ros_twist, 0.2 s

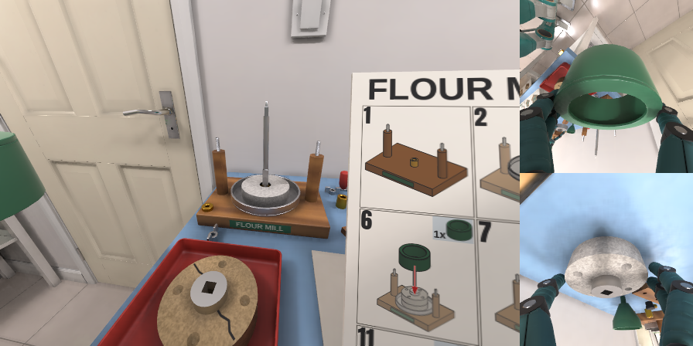R 380 -599 849, 37 32 -87, -67 74 -1, 117, tips 0 -67 145, 12 67 147, -12 67 147. L 389 233 1022, 23 -44 -87, 89 45 1, 125, tips 0 74 145, 12 -68 147, -12 -69 147. Base. Head -14 24. Camera 198 -23 1067, 88 -23 -41, -25 -97 0

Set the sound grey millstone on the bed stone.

right_twist: {linear: {x: 0.001, y: 0.000, z: -0.007}, angular: {x: 0.00, y: 0.00, z: 0.00}}
right_gripper: {position: 0.111}
right_thumb: {thumb_x: 0.000, thumb_y: 0.007, thumb_z: 0.001}
right_index: {index_x: 0.000, index_y: -0.019, index_z: 0.001}
right_middle: {middle_x: 0.000, middle_y: -0.018, middle_z: 0.001}
left_twist: {linear: {x: 0.000, y: 0.000, z: 0.000}, angular: {x: 0.00, y: 0.00, z: 0.00}}
left_gripper: {position: 0.111}
left_thumb: {thumb_x: 0.000, thumb_y: 0.000, thumb_z: 0.000}
left_index: {index_x: 0.000, index_y: 0.000, index_z: 0.000}
left_middle: {middle_x: 0.000, middle_y: 0.000, middle_z: 0.000}
cmd_vel: {linear: {x: 0.000, y: 0.000}, angular: {z: 0.00}}
head: {pan: 0.00, tilt: 0.00}
